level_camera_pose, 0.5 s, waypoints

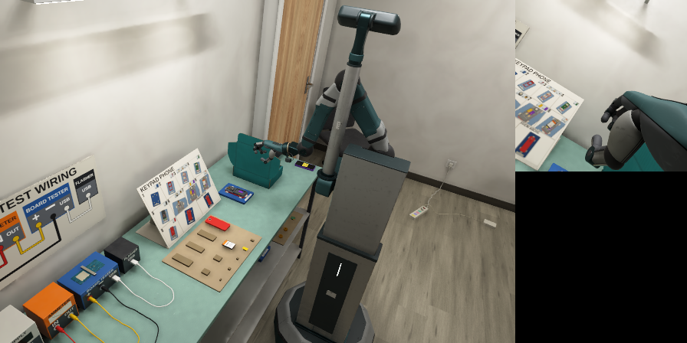R 80 859 1440, -60 80 10, -69 -57 45, 16, tips 17 25 107, 17 69 108, 6 43 74. Base. Camera 1150, 5 55 84, 100 -9 0
R520715610440580510431443545016t500500500i500500500m500500500 B500500500

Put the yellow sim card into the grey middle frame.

B353500503
